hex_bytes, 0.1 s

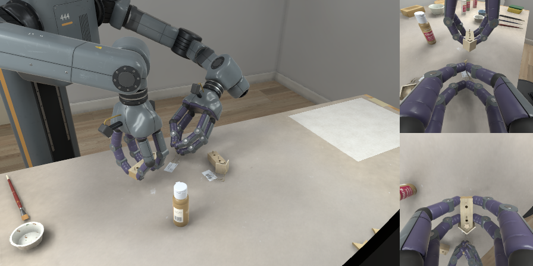R -134 467 604, 0 100 0, -82 0 58, 19, tips 22 -19 175, 22 20 175, -22 20 175, -22 -19 175. L -45 480 716, -47 58 -67, -82 -1 57, 0, tips 22 4 176, 22 -8 176, -22 -6 176, -22 6 176. Camera 525, 1 52 85, 100 -2 0

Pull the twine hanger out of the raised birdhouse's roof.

84D824872800800800F7D8008008008008008008008008008008008007F080380E7FA80B810FFF800800800800800800800800800800800800
